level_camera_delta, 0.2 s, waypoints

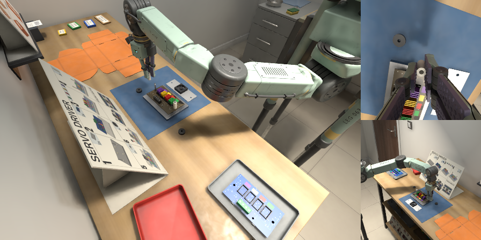R -130 476 631, 1 100 0, 58 0 82, 11. Base. Camera 564, 1 78 62, 100 -1 0

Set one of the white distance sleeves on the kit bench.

R498531502500518501498 B500500500
